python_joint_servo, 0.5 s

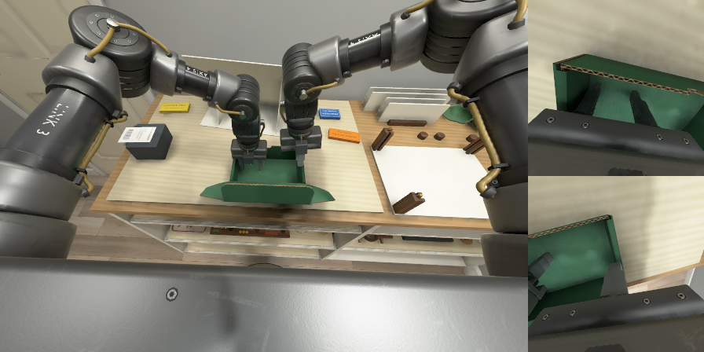R joints 108 4 -120 98 -68 20 0, 481 -98 101, -10 -15 -98, 1 -99 15, 0. L joints 99 4 -121 93 -59 7 -2, 508 66 27, 1 0 -100, 0 -100 0, 53. Torso joints 748. Base. Head 2 57. Camera 115 7 580, 54 2 -84, 4 -100 0
right.servo_j([1.884, 0.070, -2.096, 1.703, -1.192, 0.351, -0.006])
right.gripper.move(0.000)
left.servo_j([1.721, 0.073, -2.111, 1.615, -1.036, 0.124, -0.037])
left.gripper.move(0.053)
torso.move(0.748)
base.move(0.000, 0.000, 0.000)
head.move(0.036, 1.004)

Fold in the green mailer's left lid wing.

right.servo_j([1.837, 0.795, -1.949, 2.080, -0.893, 0.487, -0.096])
left.servo_j([1.701, 0.069, -2.119, 1.598, -1.024, 0.120, -0.047])
torso.move(0.747)
base.move(0.000, 0.000, 0.001)
